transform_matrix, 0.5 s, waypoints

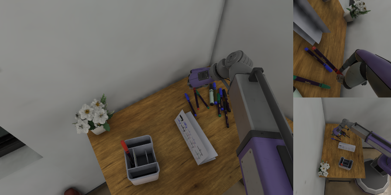R 219 -708 85, 7 -48 -88, 97 24 -6, 0, tips 14 39 122, 16 60 122, 6 34 79, -8 30 71, -17 31 63. Camera 259 -147 638, 22 -63 -75, -97 -24 -8
matrix: -0.235 0.970 0.066 0.219 0.845 0.237 -0.479 -0.708 -0.480 -0.057 -0.875 0.085; gripper: 0.000; thumb: 0.014 0.039 0.122; index: 0.016 0.060 0.122; middle: 0.006 0.034 0.079; ring: -0.008 0.030 0.071; little: -0.017 0.031 0.063

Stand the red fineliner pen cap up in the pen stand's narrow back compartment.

matrix: -0.179 0.984 0.007 0.256 0.494 0.096 -0.864 -0.725 -0.851 -0.151 -0.503 0.129; thumb: 0.015 0.044 0.121; index: 0.017 0.057 0.121; middle: 0.006 0.034 0.078; ring: -0.008 0.030 0.070; little: -0.017 0.032 0.065
